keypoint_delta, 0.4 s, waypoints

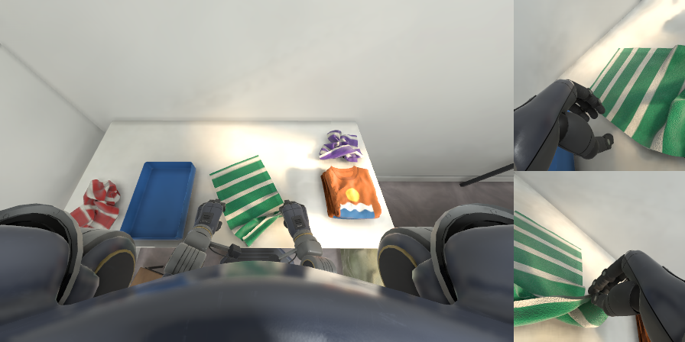R 99 630 168, -9 90 43, -18 -44 88, 0, tips 13 43 124, 23 51 126, 4 54 126, -13 49 122, -28 50 109. L -130 618 145, 1 98 17, -9 17 -98, 33, tips 15 -23 124, 21 -71 125, 4 -71 125, -12 -72 122, -27 -73 109. Base. Head 0 62. Camera 730, 0 88 47, 100 0 0

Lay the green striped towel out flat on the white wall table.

R500510493505513475495487526t502483500i497518499m500513499r500517500l500517500 L500500500t500500500i500500500m500500500r500500500l500500500 B500500500
